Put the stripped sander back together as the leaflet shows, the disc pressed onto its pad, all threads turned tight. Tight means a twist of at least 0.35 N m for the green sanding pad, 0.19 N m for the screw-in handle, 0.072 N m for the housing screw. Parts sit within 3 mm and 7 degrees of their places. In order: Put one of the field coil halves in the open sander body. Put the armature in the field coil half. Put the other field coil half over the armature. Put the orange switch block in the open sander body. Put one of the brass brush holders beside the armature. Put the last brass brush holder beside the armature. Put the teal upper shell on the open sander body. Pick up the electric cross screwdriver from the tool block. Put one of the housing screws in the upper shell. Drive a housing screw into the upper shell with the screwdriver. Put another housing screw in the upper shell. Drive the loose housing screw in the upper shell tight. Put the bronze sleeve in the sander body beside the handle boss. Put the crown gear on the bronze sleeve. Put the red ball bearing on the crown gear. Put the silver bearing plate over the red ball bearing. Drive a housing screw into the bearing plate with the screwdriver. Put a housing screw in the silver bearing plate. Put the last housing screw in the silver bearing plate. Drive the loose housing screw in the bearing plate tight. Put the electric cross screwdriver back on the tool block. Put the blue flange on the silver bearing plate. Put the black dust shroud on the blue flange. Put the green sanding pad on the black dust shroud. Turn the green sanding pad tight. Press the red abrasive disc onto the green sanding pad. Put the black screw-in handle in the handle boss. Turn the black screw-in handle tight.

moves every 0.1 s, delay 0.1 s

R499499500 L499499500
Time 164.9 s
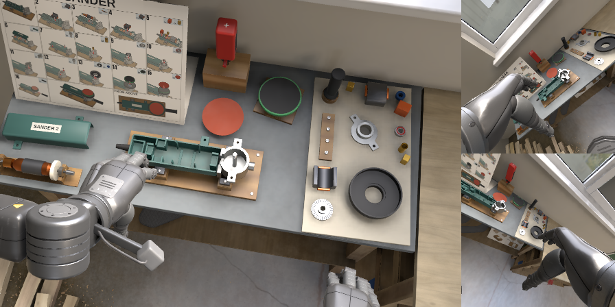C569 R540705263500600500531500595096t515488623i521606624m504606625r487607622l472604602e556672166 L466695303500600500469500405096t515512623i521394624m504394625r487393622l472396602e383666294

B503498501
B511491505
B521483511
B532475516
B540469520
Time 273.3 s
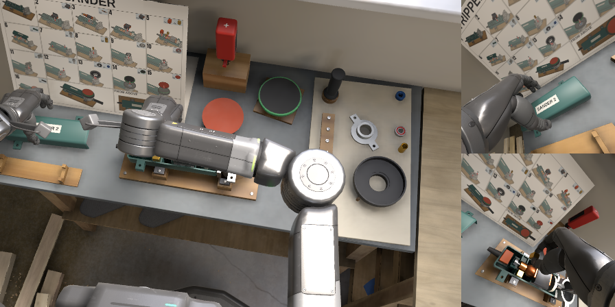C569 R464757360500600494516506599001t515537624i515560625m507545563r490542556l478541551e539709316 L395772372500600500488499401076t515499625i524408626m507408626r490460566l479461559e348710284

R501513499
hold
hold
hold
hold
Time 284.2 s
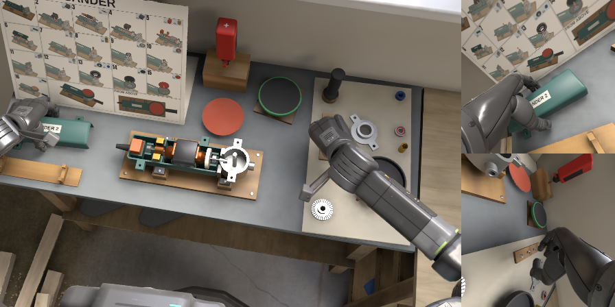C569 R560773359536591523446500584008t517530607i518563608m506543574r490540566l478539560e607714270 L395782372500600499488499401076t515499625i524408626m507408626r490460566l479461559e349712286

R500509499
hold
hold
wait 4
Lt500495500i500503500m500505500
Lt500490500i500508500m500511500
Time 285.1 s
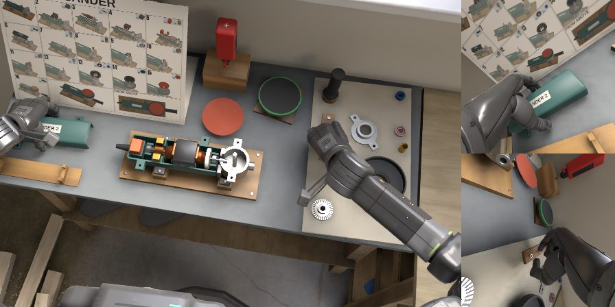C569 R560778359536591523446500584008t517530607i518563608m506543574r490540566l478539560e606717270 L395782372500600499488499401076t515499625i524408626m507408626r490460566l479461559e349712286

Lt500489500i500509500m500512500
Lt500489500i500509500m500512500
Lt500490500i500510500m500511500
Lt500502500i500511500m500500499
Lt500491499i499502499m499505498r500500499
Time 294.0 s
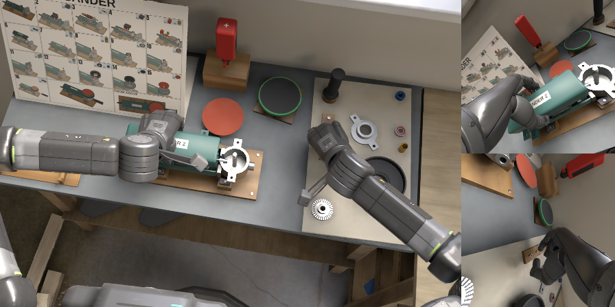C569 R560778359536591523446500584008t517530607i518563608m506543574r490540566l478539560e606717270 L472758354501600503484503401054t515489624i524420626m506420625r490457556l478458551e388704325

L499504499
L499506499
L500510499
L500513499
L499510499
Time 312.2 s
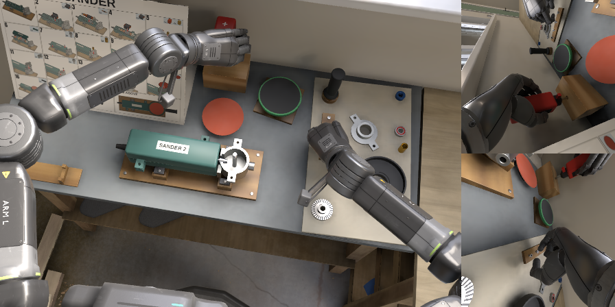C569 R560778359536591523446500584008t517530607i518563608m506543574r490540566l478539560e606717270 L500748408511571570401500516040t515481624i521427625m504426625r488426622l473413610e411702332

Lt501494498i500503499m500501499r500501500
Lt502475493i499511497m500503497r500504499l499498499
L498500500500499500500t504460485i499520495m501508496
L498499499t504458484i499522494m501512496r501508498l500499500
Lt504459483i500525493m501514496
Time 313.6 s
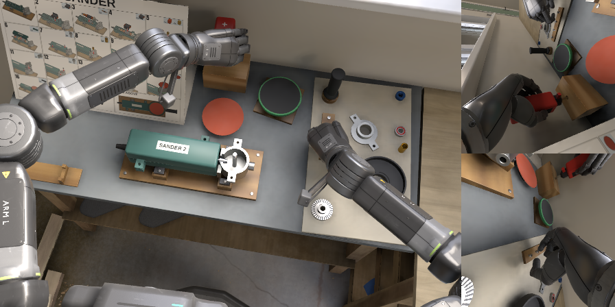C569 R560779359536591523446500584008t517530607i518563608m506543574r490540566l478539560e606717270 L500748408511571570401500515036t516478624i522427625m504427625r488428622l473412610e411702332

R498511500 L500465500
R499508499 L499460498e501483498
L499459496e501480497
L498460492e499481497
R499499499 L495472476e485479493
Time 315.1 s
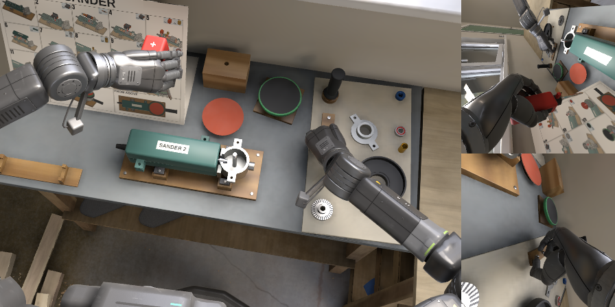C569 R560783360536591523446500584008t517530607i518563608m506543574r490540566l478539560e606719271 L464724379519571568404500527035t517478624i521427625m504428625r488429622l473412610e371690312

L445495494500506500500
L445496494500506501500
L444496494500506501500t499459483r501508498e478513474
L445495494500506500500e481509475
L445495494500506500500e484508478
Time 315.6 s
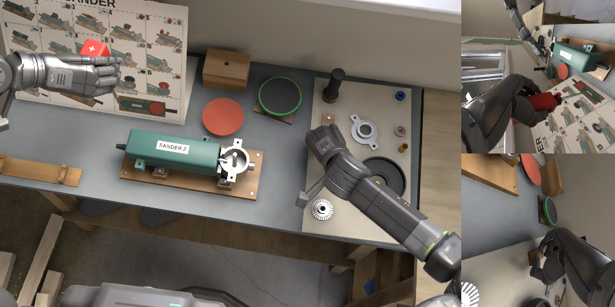C569 R560783360536591523446500584008t517530607i518563608m506543574r490540566l478539560e606719271 L436723376526571566407500537035t516478624i521427625m504428625r488429622l473412610e356699298

L446496494500506500500e487507480
L447496495500506500500e490506483
L450496495500506500500e492504486
L457499495500505500500e494503489
L473504496
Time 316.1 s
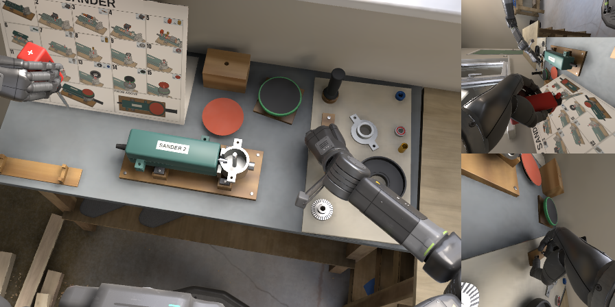C569 R560783360536591523446500584008t517530607i518563608m506543574r490540566l478539560e606719271 L407722373534571562412500548035t516478624i521428625m504428625r488429622l473412610e349703286

L489509498
L499506499
L501501499
hold
hold
hold
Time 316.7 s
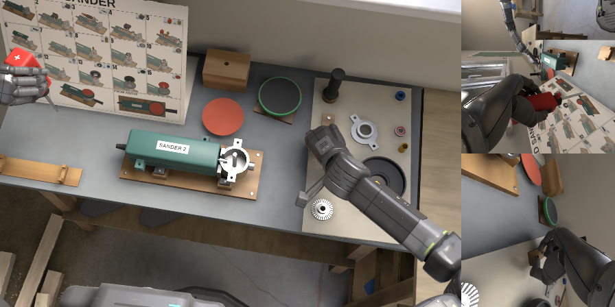C569 R560783360536591523446500584008t517530607i518563608m506543574r490540566l478539560e606719271 L404725373534571562412500548035t516478624i521428625m504428625r488429622l473412610e349704285

Lt498459483r500508497
R501499499 L501497498
L502496498
hold
Lt500459483r501507498
hold
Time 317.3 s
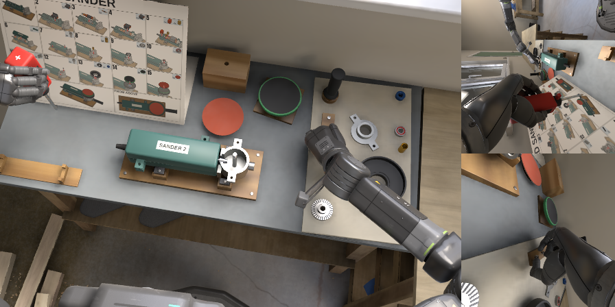C569 R560783360536591523446500584008t517530607i518563608m506543574r490540566l478539560e606719271 L404725372534571562412500548035t514478624i521428625m504428625r488428622l473412610e349704285

hold
Rt500505500i500495500
hold
Ri500495500
Ri501495500 Lt502459483
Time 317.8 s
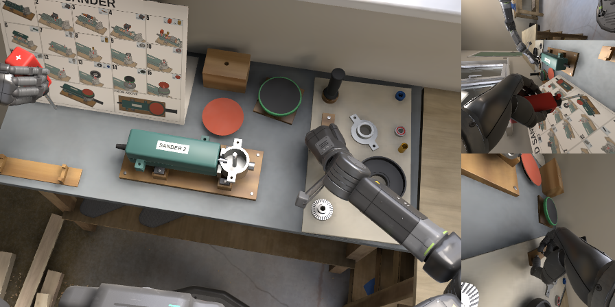C569 R560783360536591523446500584002t517534607i518560608m506543574r490540566l478539560e606719271 L405725372534571562412500548036t514478624i521428625m504427625r488427622l473412610e349704285

Ri501495500
Rt500501500i501495500
Rt500502500i500495500
Rt500500499i500499499
Rt500501498i500498498m500500498r500500498l501500498
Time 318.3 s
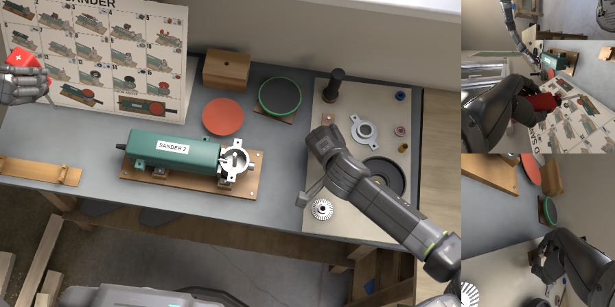C569 R560783360536591523446500584000t517535607i519554609m506543574r490540566l478539560e606719271 L405725372534571562412500548036t514478624i521428625m504427625r488427622l473412610e349704285

Rm500500497r500500497
Rt501504499i501496499m500500497l501500497
Rm500500497r500500497
Rt501503499r500501498l500501498
Ri500497498m500500498
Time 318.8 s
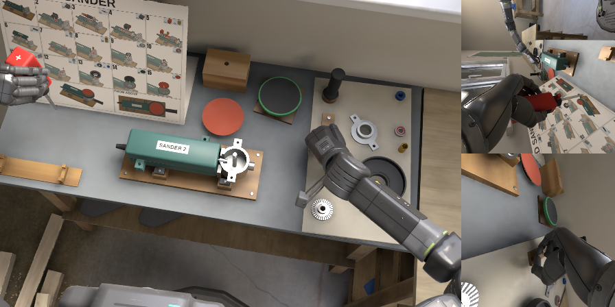C569 R560783360536591523446500584000t517535607i519554609m506543571r490540563l479539557e606719271 L405725372534571562412500548036t514478624i521428625m504427625r488427622l473412610e349704285

Rr500501499l500501499 L501498499
hold
hold
Lt503460484m500514495
hold
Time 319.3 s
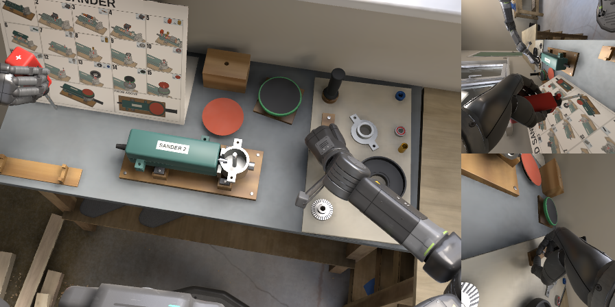C569 R560783360536591523446500584000t518535607i519554608m507543569r490541561l479540555e606719271 L405725373534571562412500548036t514478624i521428625m504427625r488427622l473412610e349704285

R501496499
R501491499
R500482499
R500473499
R497464497500499500500
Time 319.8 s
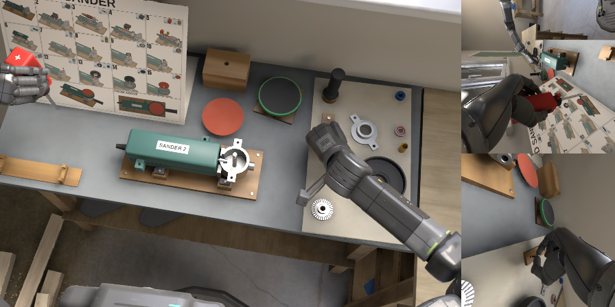C569 R560777360536591523446500584000t518535607i519554608m507543569r490541561l479540555e606716271 L405725373534571562412500548035t515478624i521428625m504428625r488428621l473412610e349704285

R491459495500498500500
R483458493500496500500e499481504
R474462490500494500500
R465469486500493500500
R458477483500491500500
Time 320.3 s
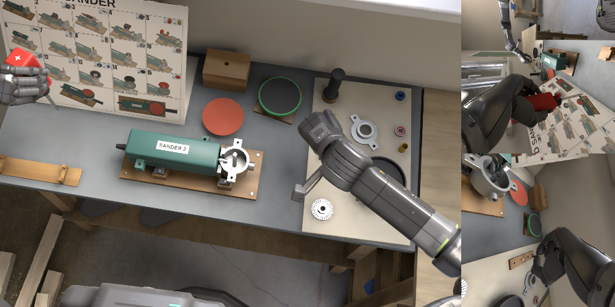C569 R551758357534590525440500580000t518535607i519554608m507543569r490541561l479540555e606710271 L405725373534571562412500548035t515478624i521428625m504428625r488428621l473412610e349704285

R454485482500490500500
R452489481500489500500
R451491481500489500500e484493523
R451492481500490501500e484492523
R451492481500489501500
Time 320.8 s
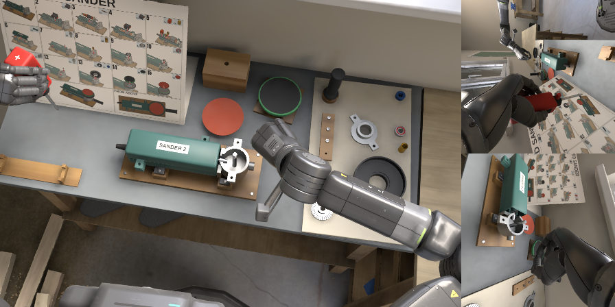C569 R525752348529590531427500568000t518535607i519554608m507543569r490541561l479540555e601706280 L405725373534571562412500548035t515478624i521428625m504428625r488428621l473412610e349704285

R451493481499489500500
R451492481500489500500
R451492480500489500500
R452492481500489501500e470492526
R451491481500489501500
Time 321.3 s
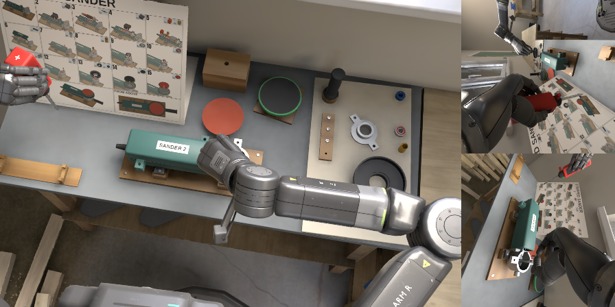C569 R499748338522591536415500552000t518535607i519554608m507543569r490541561l479540555e588703294 L405725373534571562412500548035t515478624i521428625m504428625r488428621l473412610e349704285

R451492481500489501500
R451492481500489500500
R452492481500489500500t499503499i501497498
R452491481500489501500e458490518
R452494485500489501500e457493516
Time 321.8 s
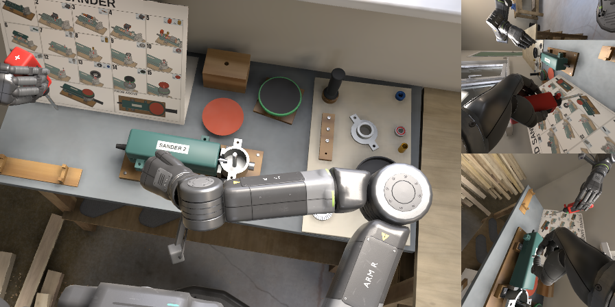C569 R472744329515591540406500534000t517535607i519554608m507543569r490541561l479540555e569700307 L404725373534571562412500548035t515478624i521428625m504428625r488428621l473412610e349704285

R451498490500489501500
R458506503500490501500
R472516522500492500500
R488525536500495500500
R501528543
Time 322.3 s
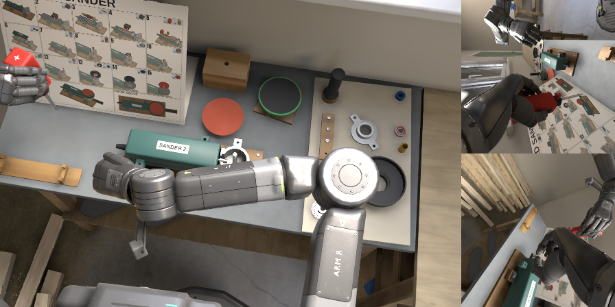C569 R451748332508591541402501518000t517535607i519553608m507543569r490541561l479540555e550701314 L404725373534571562412500548035t515478624i521428625m504428625r488428621l473412610e349704285

R507529539
R507530528501500501500e502518500
R505527516
R503521507
R502513500
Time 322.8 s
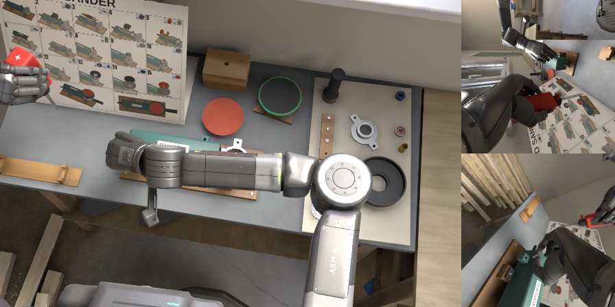C569 R452764347507591541401500516000t517535607i519553608m507543569r490541561l479540555e550712314 L405725373534571562412500548035t515478624i521428625m504428625r488428621l473412610e349704285

R501505499
hold
hold
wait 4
R502498499495500501500t501504499
R503498499490500503500
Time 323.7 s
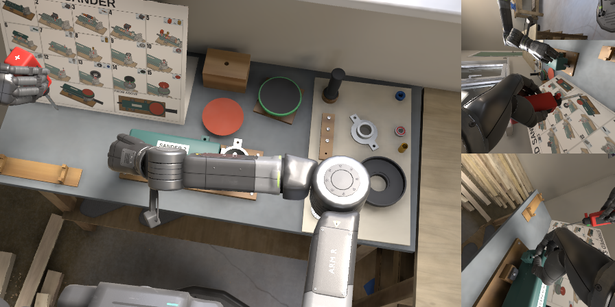C569 R452766348507591542401500517000t517535607i519553608m507543569r490541561l479540555e550713314 L405725373534571562412500548035t515478624i521428625m504428625r488428621l473412610e349704285

R503498500488499504500
R503498500489499504500
R502498499493500502500
hold
R501499499500500500500
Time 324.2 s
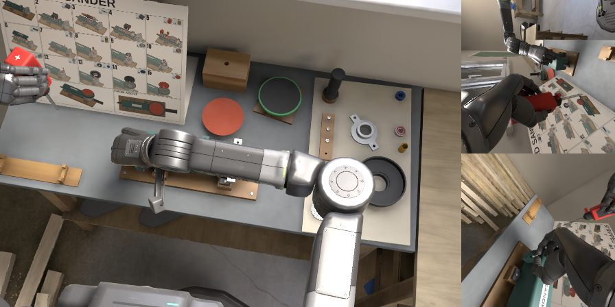C569 R453766347502597525401498516000t517535608i519553608m507543569r490541561l479540555e552714314 L405725373534571562412500548035t515478624i521428625m504428625r488428621l473412610e349704285

hold
R501499499 Lt501460484m501514495r500506499
hold
hold
R501501498503500497500
R500502498505500494500
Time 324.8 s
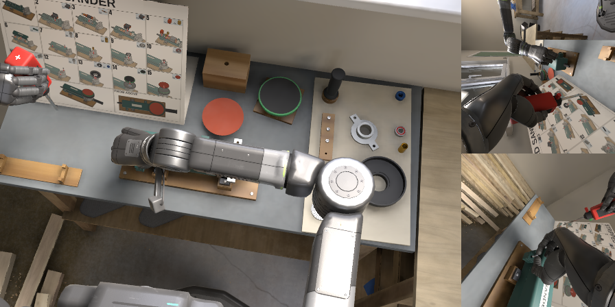C569 R453766347502597525401498516000t517535608i519553608m507543569r490541561l479540555e552714314 L405725373534571562412500548036t515478624i521428625m504428625r488428622l473412610e349704285

R499502498
R500501498501500498500
R502502499t502504497i500498499
hold
R501501499
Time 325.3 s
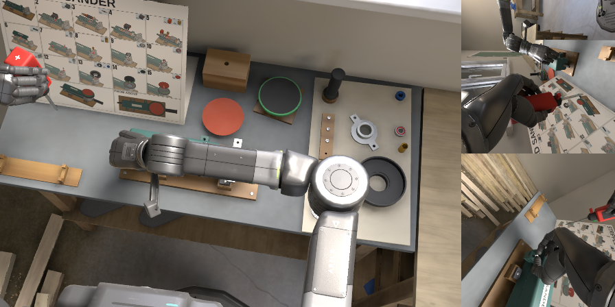C569 R453767347508595529401503516000t518535607i519553608m507543569r490541561l479540555e550713314 L405725373534571562412500548036t515478624i521428625m504428625r488428622l473412610e349704285

hold
hold
hold
R501499497503500500500
R502500496506500499500
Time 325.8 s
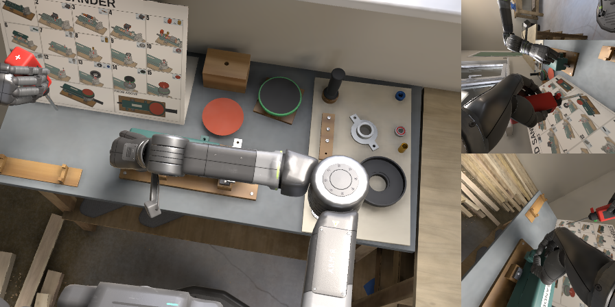C569 R453768347508595529401503516000t519535607i519554608m507543569r490541561l479540555e550713314 L405725373534571562412500548036t515478624i521428625m504428625r488428622l473412610e349704285

hold
R501500499e498497500
R500500500
R500500500t499503498
hold
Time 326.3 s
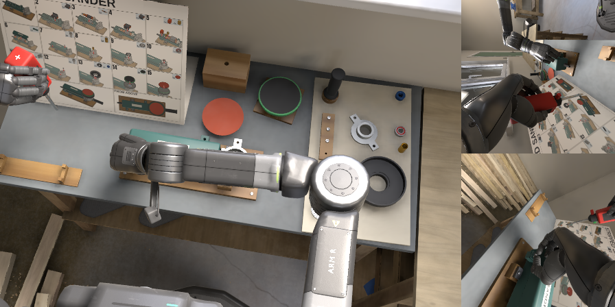C569 R453768347508594534401503516000t519535607i519554608m507543569r490541561l479540555e550712314 L405725373534571562412500548036t515478624i521428625m504428625r488428622l473412610e349704285

R501501500
hold
R502501499
hold
hold
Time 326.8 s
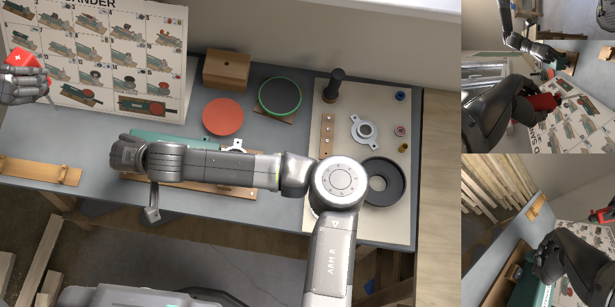C569 R453768347508594534401503516000t518535606i519554608m507543569r490541561l479540555e550712314 L405725372534571562412500548036t515478624i521428625m504428625r488428622l473412610e349704285

hold
R501497499
R501494499
R501493499
R501493499
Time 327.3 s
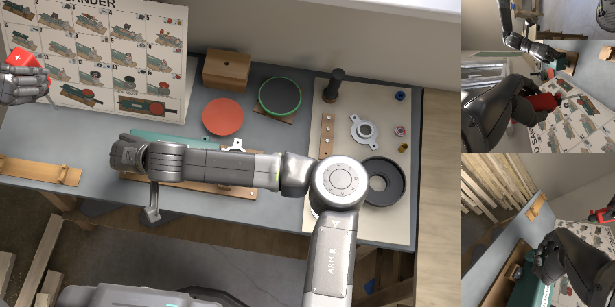C569 R453767347508594534401503516000t517536606i519554608m507543569r490541561l479540555e550712314 L405725373534571562412500548036t515478624i521428625m504428625r488428622l473412610e349704285

hold
hold
hold
hold
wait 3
R501491498
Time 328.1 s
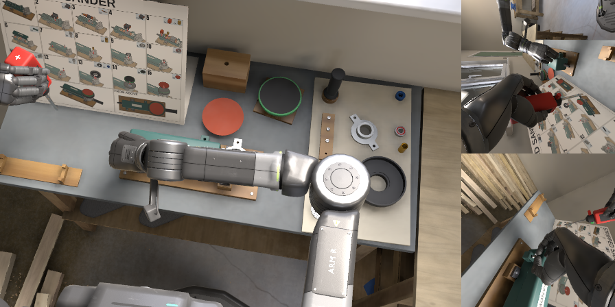C569 R453766347508594534401503516000t517536606i519554608m507543569r490541561l479540555e550711314 L405725373534571562412500548036t515478624i521428625m504428625r488428622l473412610e349704285

R502482499
R508471502498500501500
R517468506494500503500
R532475514490500505500
R545488520485499507500
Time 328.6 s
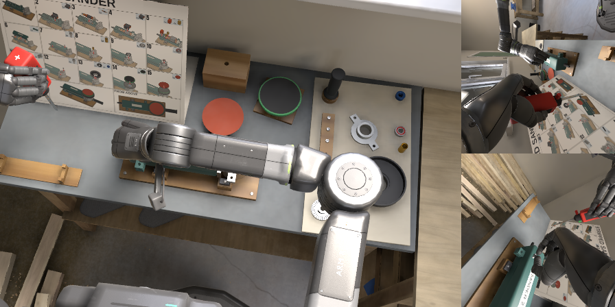C569 R457755349506596529401501516000t517536606i519554608m507543569r490541561l479540555e553707313 L404725372534571562412500548036t515478624i521428625m504428625r488428622l473412610e349704285

R552496524483499508500
R552499524482499508500
R549504522483499507500
R544511520485500506500
R530522513490500504500e502516498
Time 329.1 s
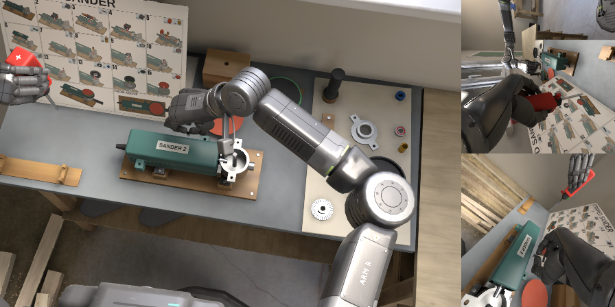C569 R483755360492600499402493516000t517536606i519554608m507543569r490541561l479540555e567715308 L405725373534571562412500548036t515478624i521428625m504428625r488428622l473412610e349704285

R515529506495500502500e499515499
R505525501
R501515499
R500507498
hold
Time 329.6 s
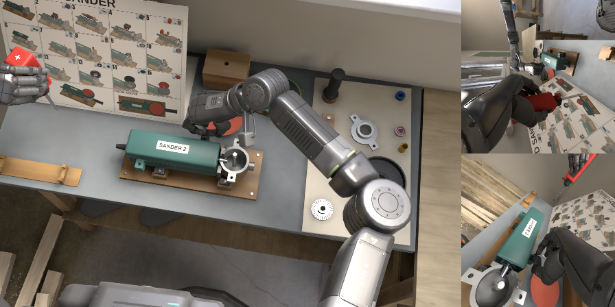C569 R489766363489599492402491517000t517536606i519554608m507543569r490541561l479540555e568723307 L404725373534571562412500548036t515478624i521428625m504428625r488428622l473412610e349704285

hold
hold
hold
R501498499
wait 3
R501500499497500499500
R501501500496499499500
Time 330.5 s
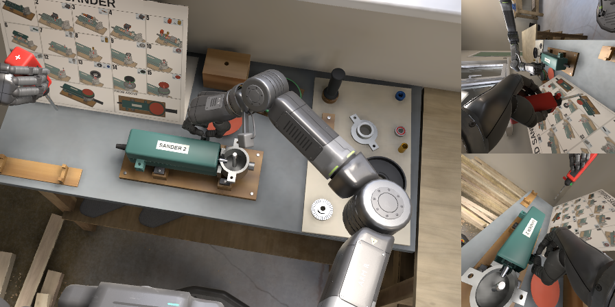C569 R489766363490599491402491517000t517536606i519554608m507543569r490541561l479540555e568723307 L405725373534571562412500548036t515478624i521428625m504428625r488428622l473412610e349704285

R500501500497499499500
R501501499
R501501498
hold
R501500499
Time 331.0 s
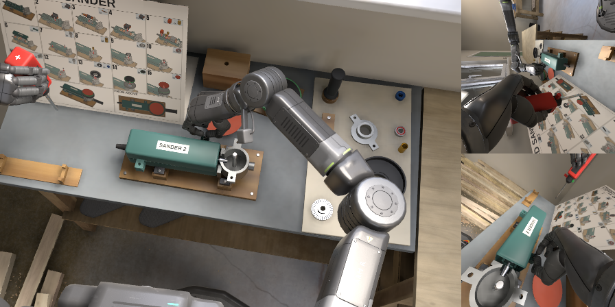C569 R489767363491599488402493516000t517536606i519554608m507543569r490541561l479540555e566723308 L405725373534571562412500548036t515478624i521428625m504428625r488428622l473412610e349704285

Rt501502500i501497498
hold
hold
hold
hold
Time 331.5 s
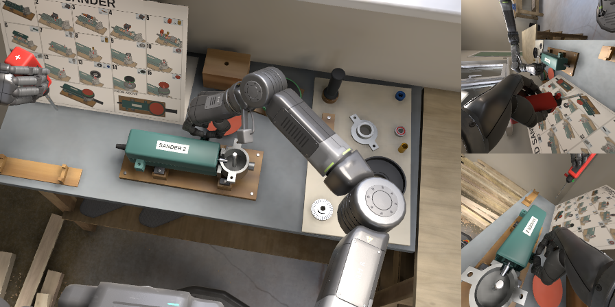C569 R489768363491599488402493516000t518535607i520553608m507543569r490541561l479540555e566723308 L405725373534571562412500548036t515478624i521428625m504428625r488428622l473412610e349704285

R501499498
R501500498
R501501499
hold
hold
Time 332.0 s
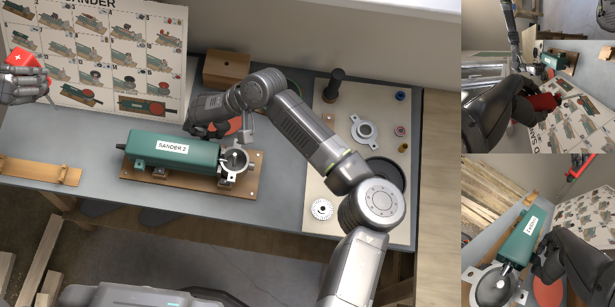C569 R489768363491599488402493516000t518535607i520553607m507543569r490541561l479540555e566723308 L405725373534571562412500548036t515478624i521428625m504428625r488428622l473412610e349704285

R500499499
hold
R500500499
R501500499
R501500498
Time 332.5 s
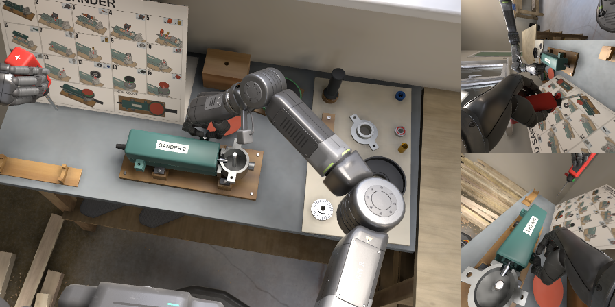C569 R488769363491599488402493516000t518536607i520552607m507543569r490541561l479540555e566724308 L405725373534571562412500548036t515478624i521428625m504428625r488428622l473412610e349704285

Rt500502498i500499500
Rt499502499
hold
R501499499t500501500i500499500
Rt500501500 Lt500460484m500515494r501507498
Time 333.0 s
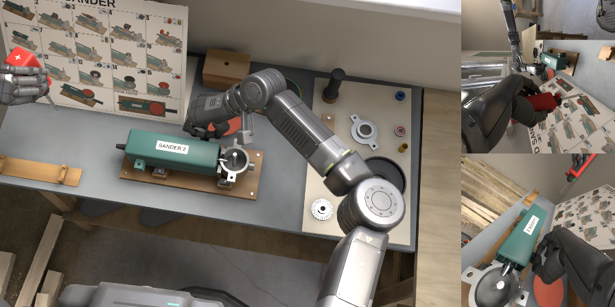C569 R489769363491599488402493516000t518538606i520551607m507543569r490541561l479540555e566724308 L405725373534571562412500548036t515478624i521428625m504428625r488428622l473412610e349704285

hold
Ri500499500
Rt500502499
Ri500498500
hold
